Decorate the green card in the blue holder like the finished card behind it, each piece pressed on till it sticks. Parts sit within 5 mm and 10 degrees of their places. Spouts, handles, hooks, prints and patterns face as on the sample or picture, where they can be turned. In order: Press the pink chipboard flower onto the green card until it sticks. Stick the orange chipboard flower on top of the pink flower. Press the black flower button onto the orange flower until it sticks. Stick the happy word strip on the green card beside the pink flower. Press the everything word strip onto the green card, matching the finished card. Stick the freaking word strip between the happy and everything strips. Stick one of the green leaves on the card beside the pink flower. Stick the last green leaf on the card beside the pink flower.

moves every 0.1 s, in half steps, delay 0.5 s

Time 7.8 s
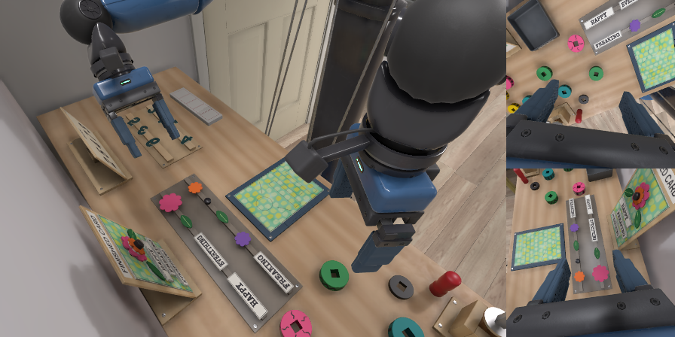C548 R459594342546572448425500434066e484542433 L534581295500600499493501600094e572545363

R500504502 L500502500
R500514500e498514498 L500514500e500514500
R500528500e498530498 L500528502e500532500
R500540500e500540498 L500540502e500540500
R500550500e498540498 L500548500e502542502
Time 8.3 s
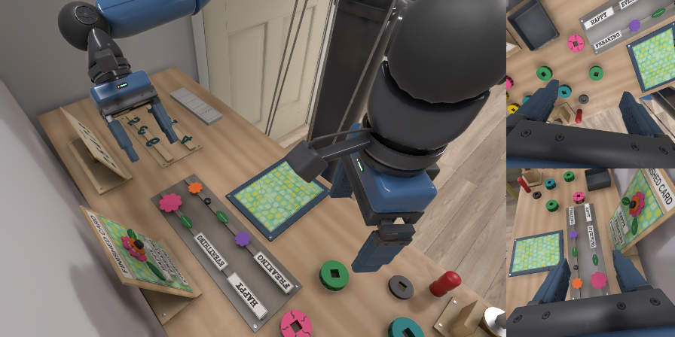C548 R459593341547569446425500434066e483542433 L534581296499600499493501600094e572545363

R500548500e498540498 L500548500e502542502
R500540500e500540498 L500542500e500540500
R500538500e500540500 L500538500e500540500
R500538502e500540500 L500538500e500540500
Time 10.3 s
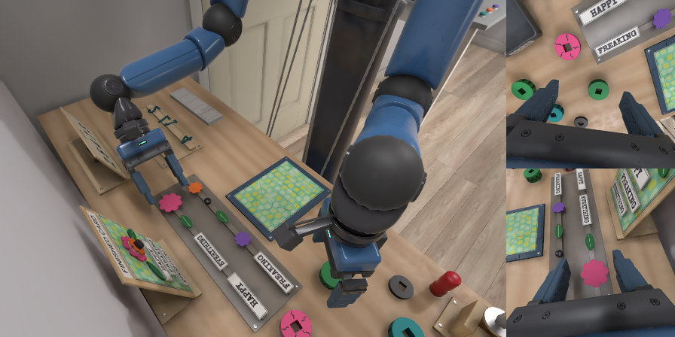C548 R459626341547569446425500434066e483574433 L534613295499600499493501600094e571577363

R500524500
R500512500
R500506500
hold
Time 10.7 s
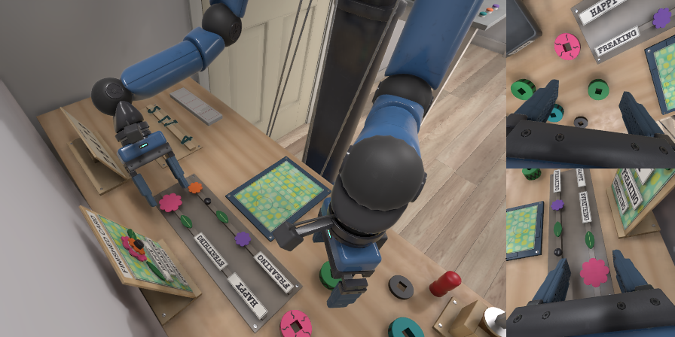C548 R459629341548570447425500433066e482574432 L534613296499600499493501600094e572577363

hold
R500500500500500500481
hold
hold
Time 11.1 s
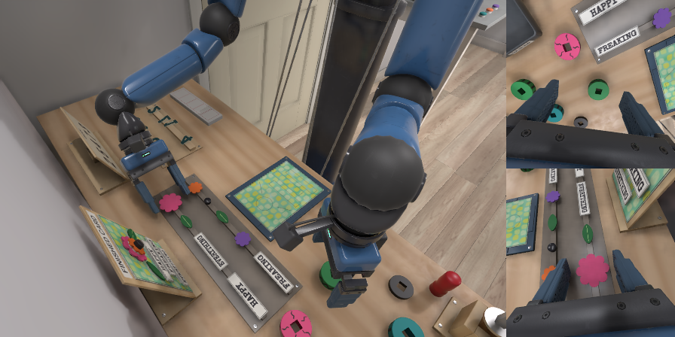C548 R459634341548570447425500434066e482573431 L534613296500600499493501600094e572577363

hold
hold
hold
hold
R500498502500500500495
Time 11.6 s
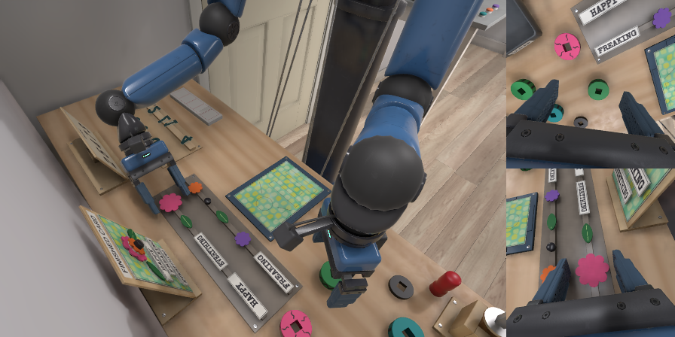C548 R459634341548570446425500434057e481573431 L534613296500600499493501600094e572577363

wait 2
R500500500
R500498500
R500490500
R504482500
R518472501
R538466502
R564476503
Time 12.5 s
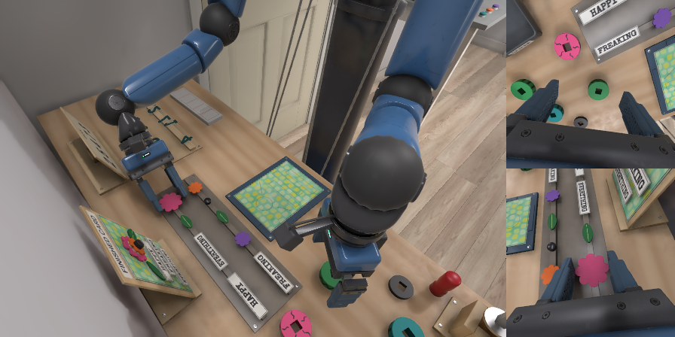C548 R459634341548570446425500434051e482574431 L534613296499600499493501600094e572577363

R586488501
R596496503
R596498503
R596500503
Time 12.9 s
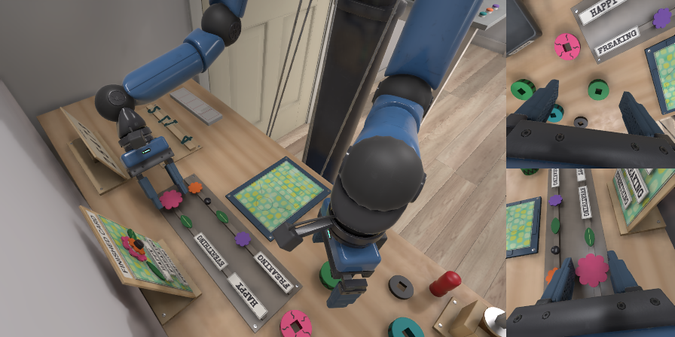C548 R462629341548570446425500434051e485575434 L533613295500600499493501600094e572577363

R596500503
R596500505
R590502503
R574512502
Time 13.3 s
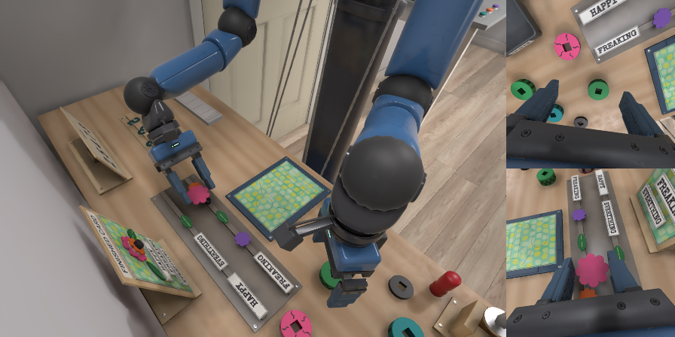C548 R481627342547570447425500434051e496579442 L534613296500600499493501600094e572577363

R556520503
R530522502
R510518501 L500500500
R502510500
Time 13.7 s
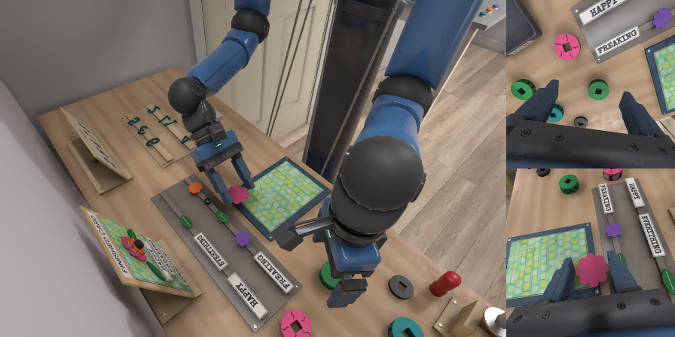C548 R502627342547570447425500434051e502580449 L534613296500600499493501600094e572577363

R500504500
hold
hold
R498506500
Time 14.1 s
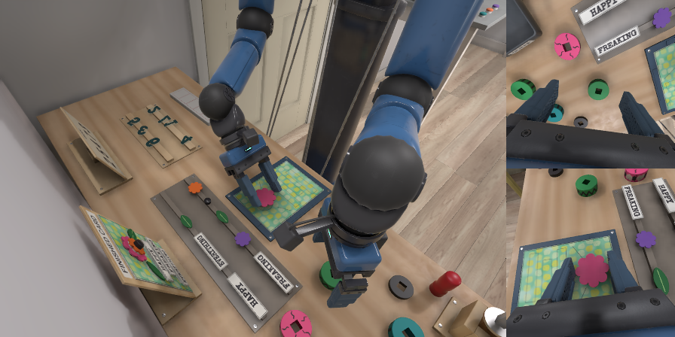C548 R512631343548570446425500434051e503581451 L534613296499600499493501600094e572577363

R498514500
R498514500
R500508500500500500510
R500504500500500500506
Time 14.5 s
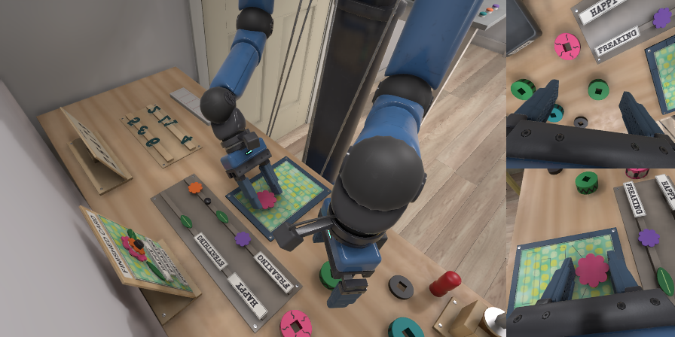C548 R512632343548570446425500434051e503581451 L534613295499600499493501600094e572577363

hold
R500500500
hold
hold
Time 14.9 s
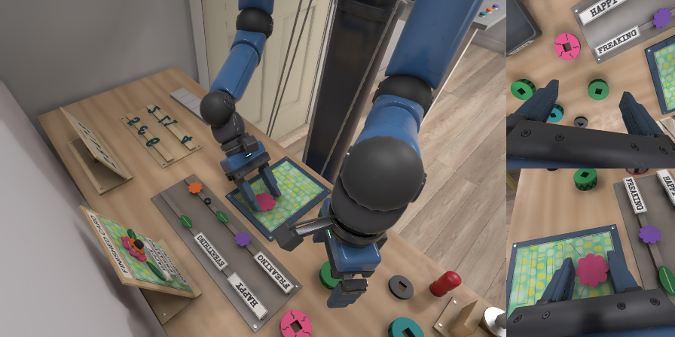C548 R512635343548570446425500434051e503581451 L534613295500600499493501600094e572577363

hold
hold
R500490500
R500482500500500500461
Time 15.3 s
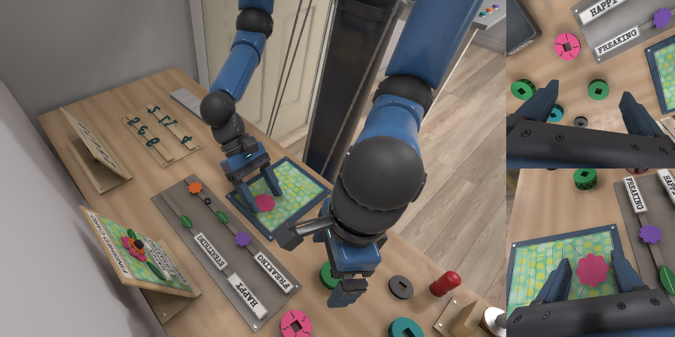C548 R512635343548569446425500434057e503581450 L534613296499600499493501600094e572577363

R500486500
hold
hold
R500502500
R500506502
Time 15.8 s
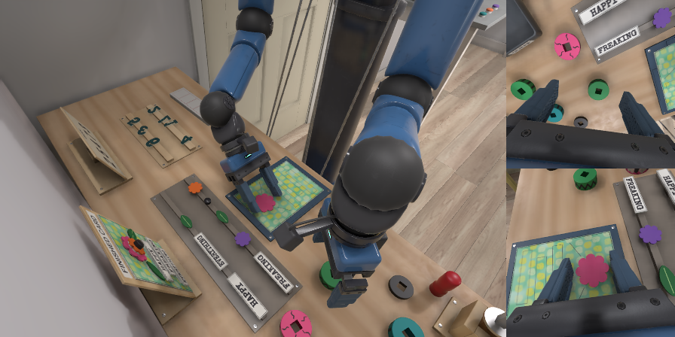C548 R512633343548570446425500434043e503581451 L534613295500600499493501600094e572577363

R500512502
R500518500
R502518498
R502520502
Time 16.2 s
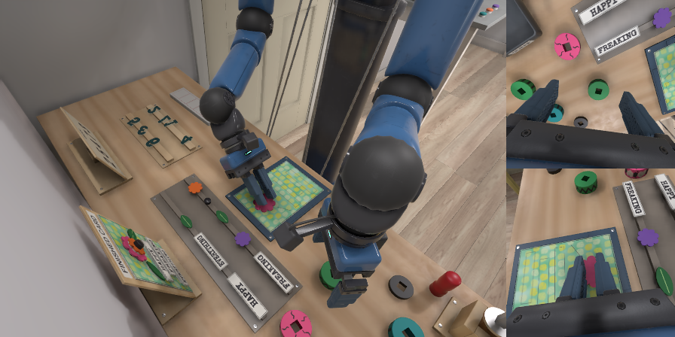C548 R512633343548570446425500434018e503581451 L534613295500600499493501600094e572577363

hold
hold
R500506506
R498492508
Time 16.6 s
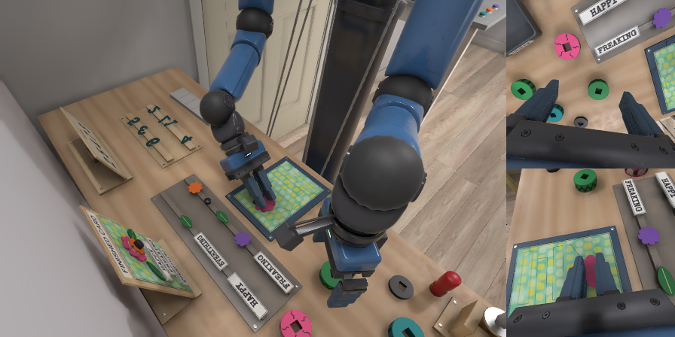C548 R512634342548569445425500434018e503580450 L534613296499600499493501600094e572577363

R490474505
R478460505500500502530
R453466513
R427478518
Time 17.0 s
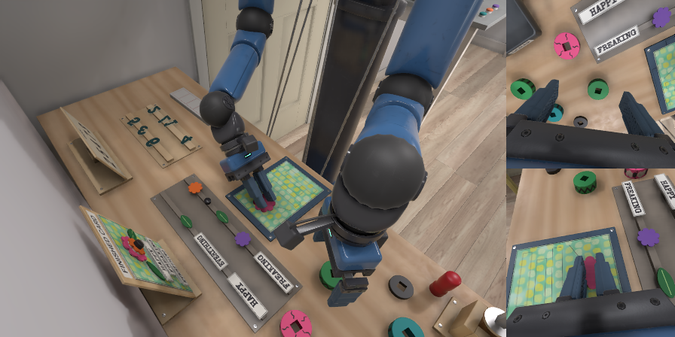C548 R512634342548568445425500434018e503581451 L534613296499600499493501600094e572577363

R413490519
R407496519
R407500521
R411502521
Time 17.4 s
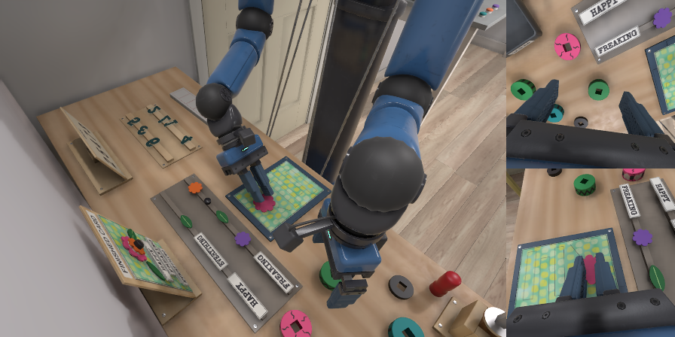C548 R508628344547570446425500434018e503581452 L534613295499600499493501600094e572577363

R425500516
R441500513
R458500510
R476500505
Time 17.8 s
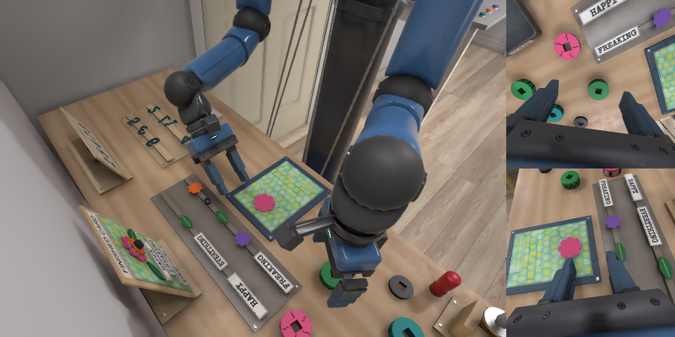C548 R489626348548569446425500434048e499580449 L534613295499600499493501600094e572577363

R488500503
hold
hold
R502500500
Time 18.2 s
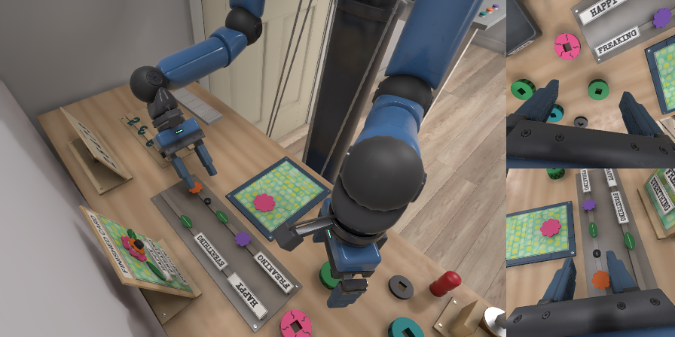C548 R473626351548569446425500434048e494579445 L534613296499600499493501600094e572577363

hold
hold
R502510500500500498500
R506522498
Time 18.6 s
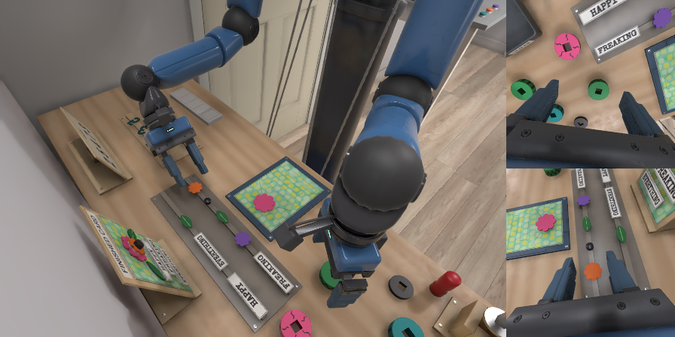C548 R471626352547570446425500434048e494579445 L534613296500600499493501600094e572577363

R504528498500502500500
R502530500
R500524502
R500512500
hold
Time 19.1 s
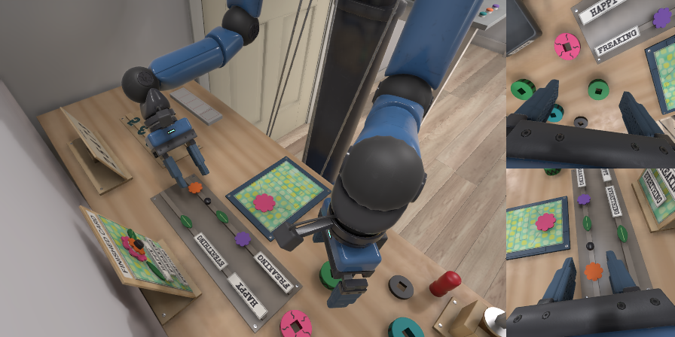C548 R471629352548569446425500434048e494579445 L534613296500600499493501600094e572577363

R500500500
R500500500500500500481
hold
hold
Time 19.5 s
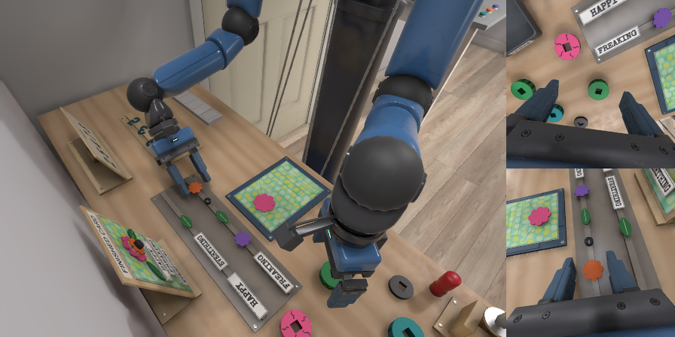C548 R471634352548569446425500434048e494579444 L534613295500600499493501600094e572577363

hold
hold
hold
R500500502500500500495
hold
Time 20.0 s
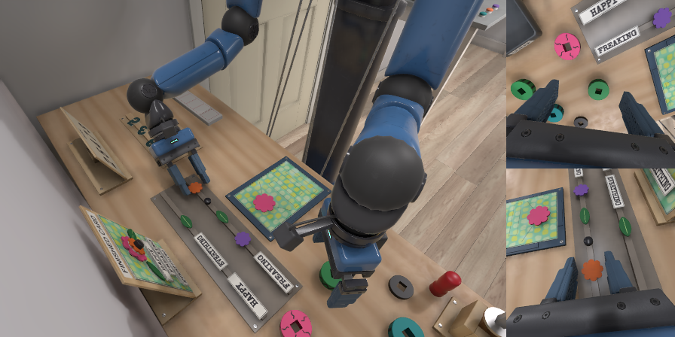C548 R471634352547569446425500434034e493579444 L534613295500600499493501600094e572577363

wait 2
R500490500
R504480498
R516472495
R534468494
R559474487
R581486482
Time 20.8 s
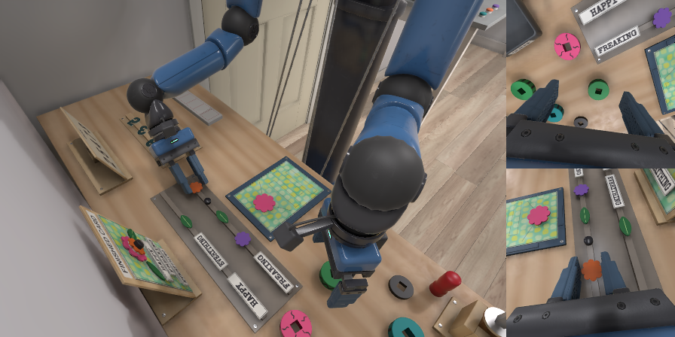C548 R471634352548569446425500434033e494579444 L534613295500600499493501600094e572577363

R591496479
R591498479
R591500479
R587500481
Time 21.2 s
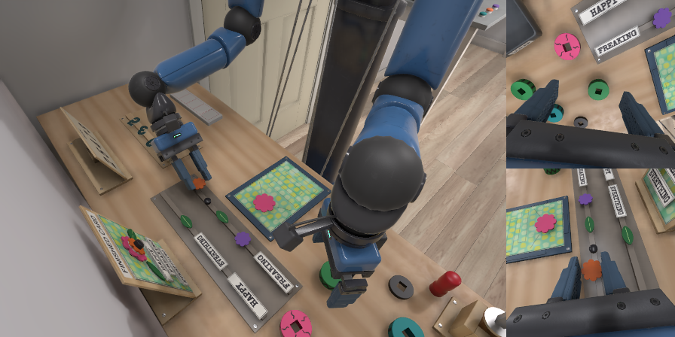C548 R477628350547570446425500434033e497580447 L534613295500600499493501600094e572577363

R573506484
R553512487
R530518494
R512518499
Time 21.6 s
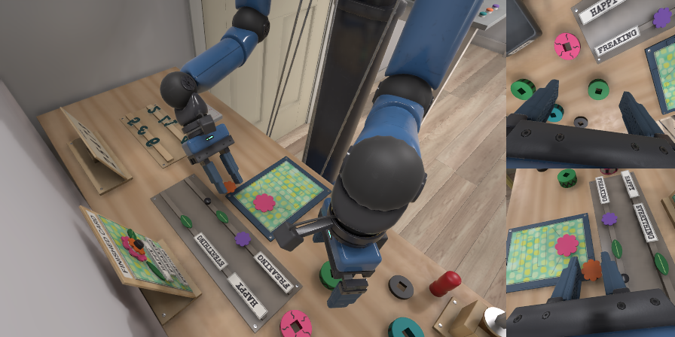C548 R497627346547570446425500434033e502581451 L534613295500600499493501600094e572577363

R502510500
hold
R500500500
hold
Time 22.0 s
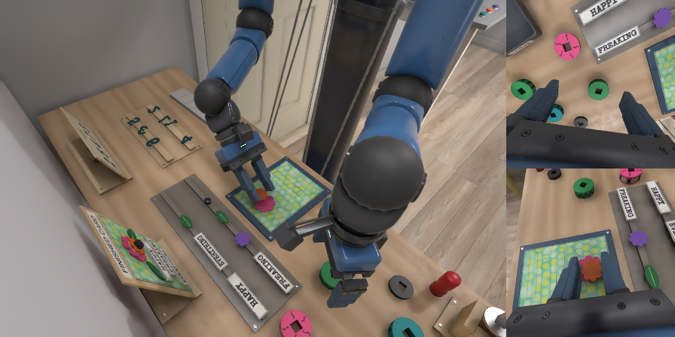C548 R511629343547569446425500434033e503581451 L534613295500600499493501600094e572577363

hold
R500508500
R502514500500498500500
R502512500
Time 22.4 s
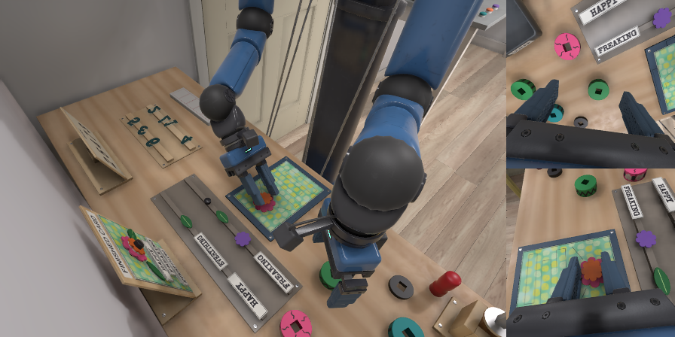C548 R512631343548569446425500434033e503581451 L534613296500600499493501600094e572577363

R500508498500500500510
R500504500500500500506
hold
hold
R500500500
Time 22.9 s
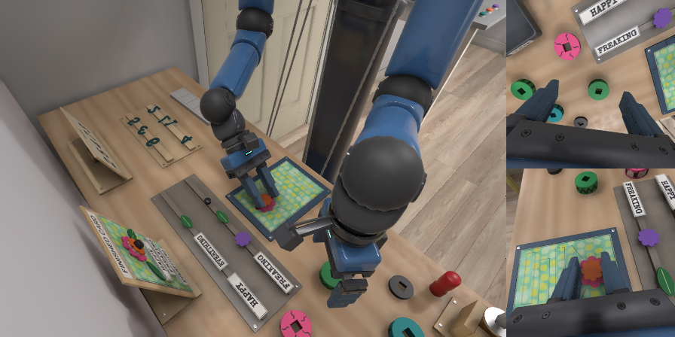C548 R512633342548569446425500434033e503581451 L534613295500600499493501600094e572577363

hold
hold
hold
R500490500
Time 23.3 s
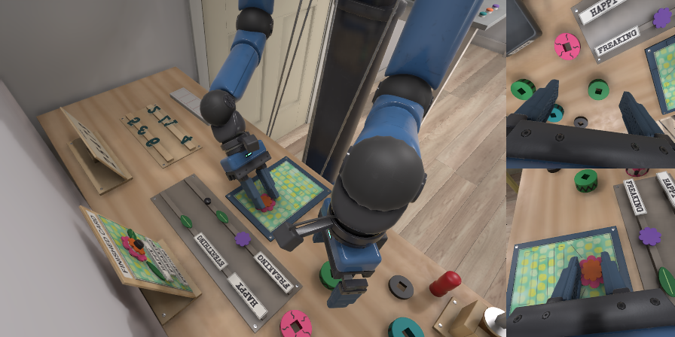C548 R512634342548569446425500434039e503581451 L534613295499600499493501600094e572577363

R500482500500500500461
R500488500
hold
hold
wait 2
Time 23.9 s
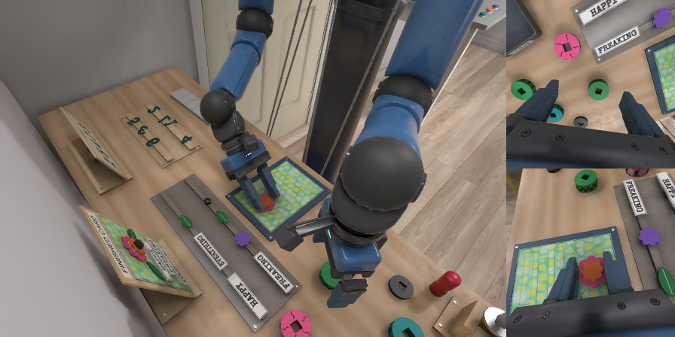C548 R512632342548569446425500433039e503581451 L534613295500600499493501600094e572577363

hold
R498506502
R498514502
R500516500
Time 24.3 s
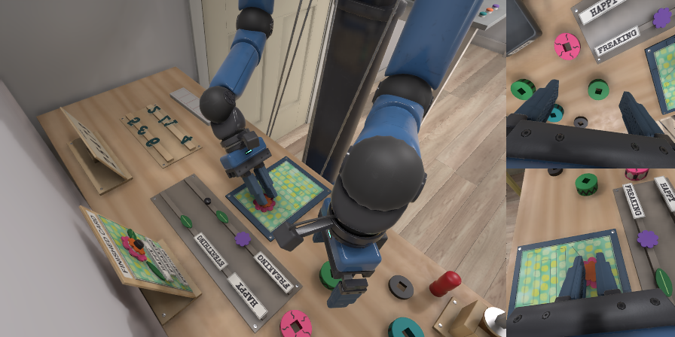C548 R512632342548569446425500434005e503581451 L534613295500600499493501600094e572577363

R502518500
R502520502
hold
R502520504504500502500
